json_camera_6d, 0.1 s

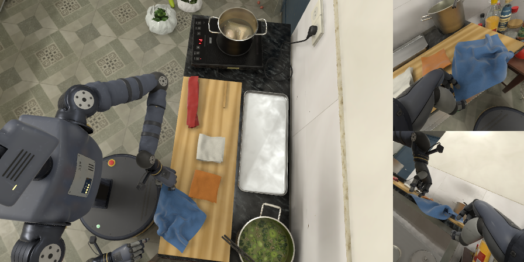R -222 464 1155, 75 -17 64, 55 -39 -74, 17, tips 15 25 125, 16 70 125, 7 43 74, -10 41 66, -21 39 60. L -141 250 1210, -21 50 84, -95 -31 -6, 18, tips 15 -24 125, 15 -70 125, 7 -44 75, -10 -40 66, -22 -39 60. Base. Camera 2007, 1 -31 -95
{"right": {"position": [-0.222, 0.464, 1.155], "rotation": [-0.377, -0.904, 0.202, 0.549, -0.394, -0.737], "gripper": 0.017, "thumb": [0.015, 0.025, 0.125], "index": [0.016, 0.070, 0.125], "middle": [0.007, 0.043, 0.074], "ring": [-0.010, 0.041, 0.066], "little": [-0.021, 0.039, 0.060]}, "left": {"position": [-0.141, 0.250, 1.210], "rotation": [-0.234, 0.811, -0.536, -0.949, -0.311, -0.056], "gripper": 0.018, "thumb": [0.015, -0.024, 0.125], "index": [0.015, -0.070, 0.125], "middle": [0.007, -0.044, 0.075], "ring": [-0.010, -0.040, 0.066], "little": [-0.022, -0.039, 0.060]}, "base": [0.000, 0.000, 0.000]}

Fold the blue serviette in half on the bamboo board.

{"right": {"position": [-0.222, 0.464, 1.155], "rotation": [-0.377, -0.904, 0.202, 0.549, -0.394, -0.737], "gripper": 0.017, "thumb": [0.015, 0.025, 0.125], "index": [0.015, 0.070, 0.125], "middle": [0.007, 0.042, 0.073], "ring": [-0.010, 0.040, 0.066], "little": [-0.021, 0.039, 0.060]}, "left": {"position": [-0.146, 0.246, 1.214], "rotation": [-0.234, 0.811, -0.536, -0.949, -0.311, -0.056], "gripper": 0.017, "thumb": [0.015, -0.024, 0.125], "index": [0.015, -0.070, 0.125], "middle": [0.007, -0.044, 0.075], "ring": [-0.010, -0.040, 0.066], "little": [-0.021, -0.039, 0.060]}, "base": [0.000, 0.000, 0.000]}
